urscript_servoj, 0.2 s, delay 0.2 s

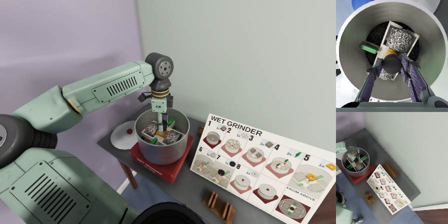R joints -70 111 66 117 60 100 -137, 601 30 233, 0 0 -100, 99 -13 0, 44. Torso joints 620. Base. Camera 242 0 581, 78 0 -62, 1 -100 0
servoj([-1.2140, 1.9358, 1.1594, 2.0421, 1.0506, 1.7418, -2.3935])
rq_move(162)
set_torso([0.620])
set_base([0.000, 0.000, 0.0000])

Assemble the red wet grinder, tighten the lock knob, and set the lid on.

servoj([-1.2139, 1.9358, 1.1640, 2.0434, 1.0532, 1.7399, -2.3927])
rq_move(182)
set_base([0.000, 0.000, 0.0004])
